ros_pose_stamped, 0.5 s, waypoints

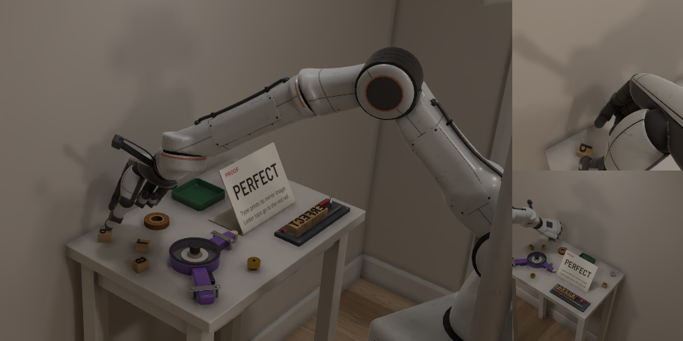R 690 481 70, 22 45 -87, 89 -45 -1, 31, tips 21 30 176, 21 104 178, 9 62 105, -14 57 93, -30 55 84. Camera -776 1041 993, 76 -47 -46, -50 -87 6
pose: {position: {x: 0.6902, y: 0.4805, z: 0.0701}, orientation: {x: -0.823, y: -0.506, z: -0.218, w: 0.137}}
gripper: {position: 0.0313}
thumb: {thumb_x: 0.0210, thumb_y: 0.0301, thumb_z: 0.1763}
index: {index_x: 0.0213, index_y: 0.1036, index_z: 0.1778}
middle: {middle_x: 0.0090, middle_y: 0.0617, middle_z: 0.1050}
ring: {ring_x: -0.0140, ring_y: 0.0575, ring_z: 0.0934}
little: {little_x: -0.0302, little_y: 0.0554, little_z: 0.0844}

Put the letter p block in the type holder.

pose: {position: {x: 0.6927, y: 0.4809, z: 0.0553}, orientation: {x: -0.823, y: -0.506, z: -0.218, w: 0.141}}
gripper: {position: 0.0311}
thumb: {thumb_x: 0.0217, thumb_y: 0.0309, thumb_z: 0.1763}
index: {index_x: 0.0212, index_y: 0.1030, index_z: 0.1778}
middle: {middle_x: 0.0086, middle_y: 0.0614, middle_z: 0.1058}
ring: {ring_x: -0.0142, ring_y: 0.0575, ring_z: 0.0931}
little: {little_x: -0.0306, little_y: 0.0555, little_z: 0.0843}
